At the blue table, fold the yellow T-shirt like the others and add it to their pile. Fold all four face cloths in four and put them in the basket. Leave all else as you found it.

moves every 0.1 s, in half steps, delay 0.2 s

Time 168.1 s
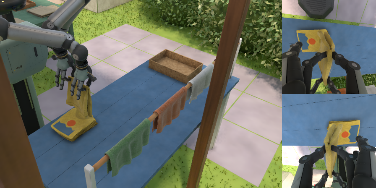C538 R433718537502598519439516422005t500488644i523578645m500510646r477577645e353626510 L408716557515598510560483578004t500514644i523423645m500492644r477411640e423620616

R510510518512500489500 L507512514510500490500e473484478
R509510516510502490500m500491496 L507510514512500492500e471486476
R507510514510502490500t500507497 L507510514512498492500t500487495e477490477
R507508514510500493500 L507510514510498490500
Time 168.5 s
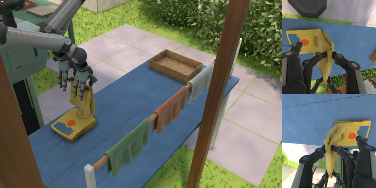C538 R436720541509596527440527424005t500488645i523578645m500510646r477577645e352629503 L411718561522596517559473576004t500514644i523423645m500492644r477411640e417616611

R506508513508500494500 L506508513507500493500
R507506510505500494500 L504506509507500495500m500517492
R502506506504500495500 L502506506505500497500
R499504503503500498500 L501504504
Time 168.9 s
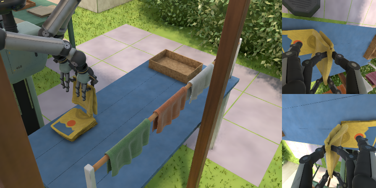C538 R438722544515593533442535427005t500488645i523578645m500510646r477577645e352632499 L413720563527593524556465575004t500514644i523423645m500492644r477411640e415616608

hold
hold
hold
hold
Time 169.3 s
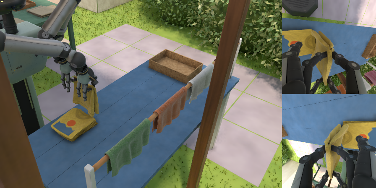C538 R438722544516592535442537427005t500488645i523578645m500510646r477577645e352632498 L413720564528593525556463574004t500514644i523423645m500492644r477411640e414616607

R498500501
hold
hold
hold
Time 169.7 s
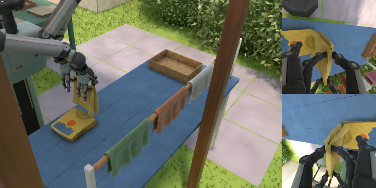C538 R438722544516592535442537427005t500488645i523578645m500510646r477577645e352632498 L413720564528593525556463574004t500514644i523423645m500492644r477411640e414616607

hold
hold
hold
hold
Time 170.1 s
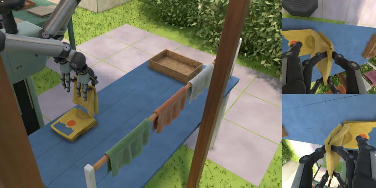C538 R438722544516592535442537427005t500488645i523578645m500510646r477577645e352632499 L413720564528593525556463574004t500514644i523423645m500492644r477411640e414616607

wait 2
R499502503 L499502503
R502502506 L502502506
R505506511 L504506509502500499500
R507508514503500501500 L506508513
R507512514 L507512514
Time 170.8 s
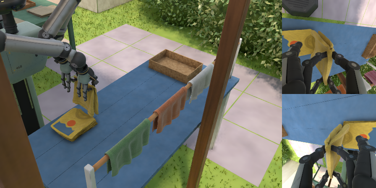C538 R439722545516592535442537427005t500488645i523578645m500510646r477577645e353633499 L414721565528593526556463574004t500514644i523423645m500492644r477411640e415616607

R508516512 L507516514
R507520510503500501500 L505520511
R504522509 L504522509502500499500
R501522504 L502522506
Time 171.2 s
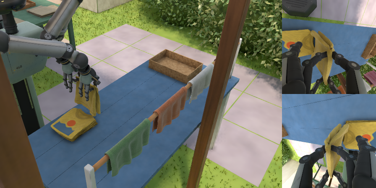C538 R441725548515592536442538428005t500488645i523578645m500510646r477577645e356635500 L416724567528592526556462574004t500514644i523423645m500492644r477411640e417617608

R499518503501500502500 L499520503
R498514501 L498514501
R500510500 L498508501
R497504499 L497504499
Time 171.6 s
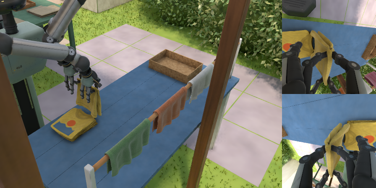C538 R442729549514592538442538428005t500488645i523578645m500510646r477577645e358638500 L416728568529592527556461573004t500514644i523423645m500492644r477411640e419619606

R495502496 L495502496
R493500493 L491502494
R490502490 L489502491
R487502487 L488504486
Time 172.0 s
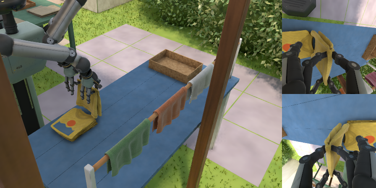C538 R441730548514592538442538429005t500488645i523578645m500510646r477577645e358638499 L416729568529592527556461573004t500514644i523423645m500492644r477411640e419620605

R484504484 L486504483
R481506479 L481506479498500501500e488500479
R480508475 L479508476
R477510470500498500500 L476510473498500501500
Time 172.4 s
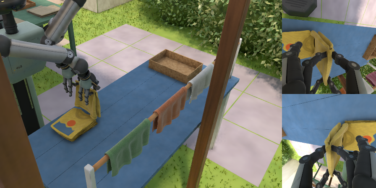C538 R439731545514592538441538429005t500488645i523578645m500510646r477577645e355637496 L414729565529592527556461573004t500514644i523423645m500492644r477411640e417620601

R475512467 L476512468497500502500
R473514465 L473516465
R472516463 L472518463497500499500
R470520463 L471520462496500501500
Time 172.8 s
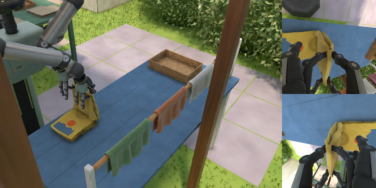C538 R434733538514592538442538428005t500488645i523578645m500510646r477577645e351637491 L409731558527593525557464574004t500514644i523423645m500492644r477411640e415622594

R472524463 L470522463497500502500
R473524465 L473524465e484516463
R473526465e483518468 L473528465497500502500e484518463
R475528467e485522467 L475528467
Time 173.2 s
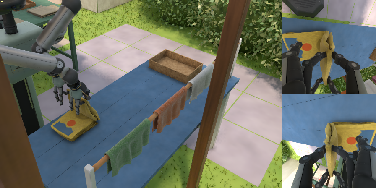C538 R428737530514592538442538428005t500488645i523578645m500510646r477577645e346638485 L403736550526594524557465575004t500514644i523423645m500492644r477411640e412626585

R476530465e486524469 L475530467497500502500
R476532465498500501500e485528467 L477532467497500502500
R477532470e487526470 L477532470497500502500
R477532470e486526473 L477534470
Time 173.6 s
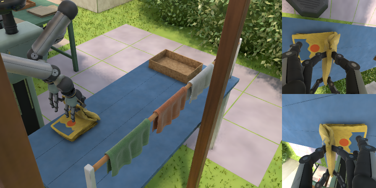C538 R422744522514592538442538428005t500488645i523578645m500510646r477577645e343644478 L397742542525594522557467575004t500514644i523423645m500492644r477411640e409631578

R477534470e485530471 L477536470496500501500
R478538469e486530473 L478538471
R481538472e487530475 L479538473497500502500
R482540474e487534475 L482538474497500502500
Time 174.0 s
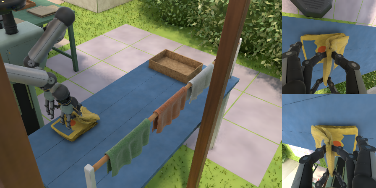C538 R418751515514592537442538428005t500488645i523578645m500510646r477577645e339650472 L392749535524595520558470576004t500514644i523423645m500492644r477411640e407636570

R481538476e490532478 L481538476497500502500
R482538478e491526484 L482538478e501540473
R485536481e493528486 L485538481e509548474
R489532484e494534485 L487534485498500501500
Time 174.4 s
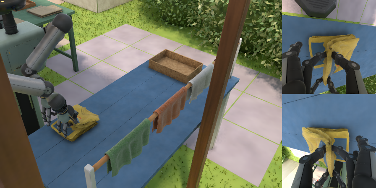C538 R414759509513592537442538428005t500488645i523578645m500510646r477577645e337656467 L388757529522596519558472576004t500514644i523423645m500492644r477411640e405644564

R491530487e495530486 L488530486497500502500
R490526490 L492526491e502524489
R490522492 L491522494e505528489
R494518495 L492518496497502499500e507526493
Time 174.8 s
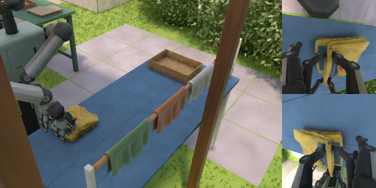C538 R411766505513592537442538428005t500488645i523578645m500510646r477577645e336662464 L386764525521596518558473577004t500514644i523423645m500492645r477411640e405651560

R498514497 L495514496e508522494
R498510497 L496510498
R497506499 L497508499t500487494
hold
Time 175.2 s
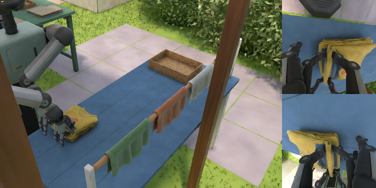C538 R410770504513592537442538428005t500488645i523578645m500511646r477577645e335664463 L385768524521596516559474577004t500514644i523423645m500492645r477411640e406655559

Lm500518491
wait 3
R497502499498500501500t500506498m500491497 L498502501498498501500
R496502498497500502500i500501500m500492497r500501500e502506499 L496502498
R498500497497500502500t500504499i500507497m500494498r500507497 L496500498497500502500t500490496i500493497m500513494r500497498
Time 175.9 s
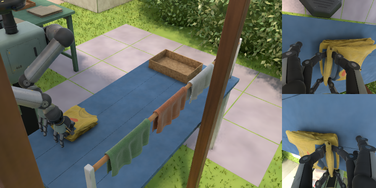C538 R410770504513592537442537428005t500488645i523578645m500511646r477577645e335664463 L384768523521596516559474577004t500514644i523423645m500492645r477411640e407656559

R497500495497500502500t500500499i500514492m500499499r500514492 L495500496t500498499i500486492m500502499r500491493
R496500498497500502500t500495500i500520487m500505500r500520487 L496502498497500502500t500504501i500479487m500493502
R496500498497500502500t500498500i500518487m500502500 L496502498t500503501
R496500498495500503500t500495500i500511491m500505500r500511493 L496502498497500502500t500506501i500489492m500491501r500494495
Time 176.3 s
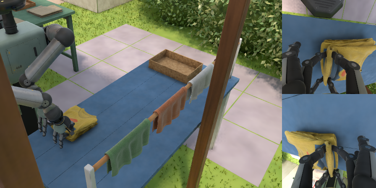C538 R409770503512593535441535427007t500487645i523587641m500512646r477586641e336664463 L384768522520597515559476577006t500514644i523414641m500490645r477407637e407656559

R495500496i500506495m500503500r500506496 L495500496497500502500t500504501i500493494m500495501r500495496
R495500496497500502500t500493500m500505500r500504497 L495500496497500502500t500507500m500495500
R492502496497500502500t500496500m500501500r500502498 L494500495497500502500t500504500i500497498m500499500r500496497
R492502496497500502500t500494500m500504500 L493502493497500502500t500507500m500497500r500496497
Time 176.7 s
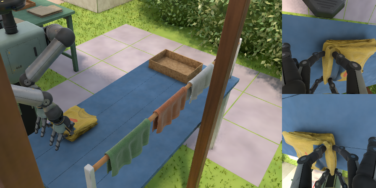C538 R408770501510594533440532426017t500482645i523602630m500517646r477601631e336663464 L383768521518597513559479578019t500519645i523399630m500482647r477404635e408656559

R493500493495500503500t500498500m500502500r500502498 L493502493497500502500t500504500m500499500r500496497
R493500493t500496500m500505500r500503497 L493500493497500502500t500504500m500496500r500496496
R493500493497498502500t500499500m500502500e499506498 L493500493497500502500t500501500m500498500
R493500493497498502500t500496500m500505500 L493500493497500502500t500503500m500495500
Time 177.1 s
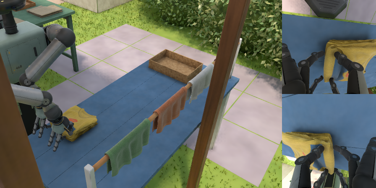C538 R407770500508595530440529425025t500477645i523603629m500520646r477600631e336662464 L381768519517598511560481578028t500525645i523397629m500480647r477400632e408656559

R493500493495500503500t500499500m500502500 L493500493497500502500t500501500m500498500
R491500494495500503500t500496500m500505500 L494500495497500502500t500504500m500495500
R492500496497500502500t500499500m500501500 L494502495497500502500t500501500m500499500
R496500498498502501500t500496500m500504500 L496498498497502502500t500505500m500496500
